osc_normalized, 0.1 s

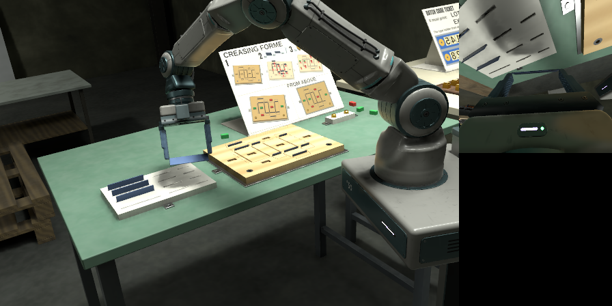R 545 -188 104, 1 44 -90, -100 3 0, 97. Base. Camera 555 857 517, -10 -92 -38, -98 15 -10

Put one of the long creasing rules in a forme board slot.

[0.023, 0.030, 0.011, -0.118, -0.002, 0.030, -0.58, 0.000, 0.000, 0.000]
